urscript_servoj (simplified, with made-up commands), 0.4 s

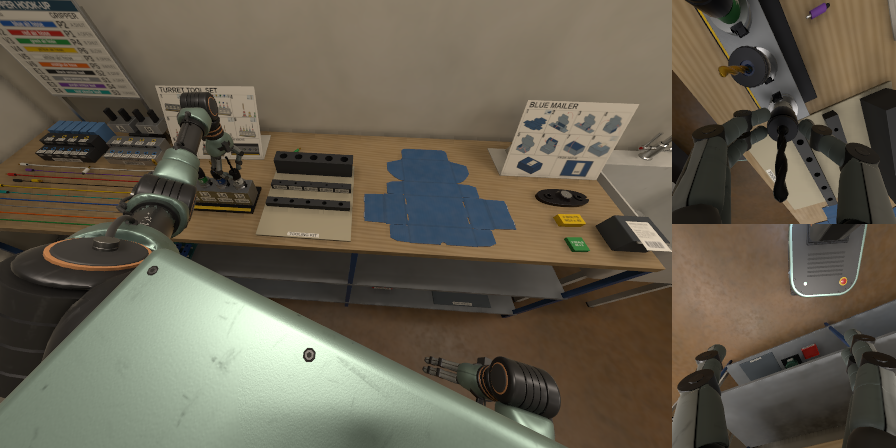R joints -36 10 135 8 -98 -83, 226 -257 47, 1 0 -100, 1 100 0, 126, tips 0 -75 146, 12 74 147, -12 74 147. L joints 38 45 52 34 -99 145, 514 617 167, 0 0 -100, 99 -16 0, 32, tips 0 25 144, 12 -23 145, -12 -26 147. Torso joints 869. Base. Head 24 57. Camera 116 31 737, 50 23 -84, 41 -91 0
right: servoj([-0.6305, 0.1757, 2.3546, 0.1426, -1.7050, -1.4406])
right: rq_move(0)
right: set_thumb([0.000, -0.075, 0.146])
right: set_index([0.012, 0.074, 0.147])
right: set_middle([-0.012, 0.074, 0.147])
left: servoj([0.6698, 0.7833, 0.9161, 0.5956, -1.7225, 2.5310])
left: rq_move(190)
left: set_thumb([0.000, 0.025, 0.144])
left: set_index([0.012, -0.023, 0.145])
left: set_middle([-0.012, -0.026, 0.147])
set_torso([0.869])
set_base([0.000, 0.000, 0.0000])
set_head([0.4246, 0.9891])

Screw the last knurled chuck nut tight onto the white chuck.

right: servoj([-0.6295, 0.1755, 2.3540, 0.1425, -1.7056, -1.4408])
left: servoj([0.6704, 0.7813, 0.9164, 0.5938, -1.7236, 2.5360])
left: rq_move(202)
left: set_thumb([0.000, 0.023, 0.146])
left: set_index([0.012, -0.019, 0.147])
left: set_middle([-0.012, -0.021, 0.147])
set_base([0.000, 0.000, -0.0002])
set_head([0.4231, 0.9891])
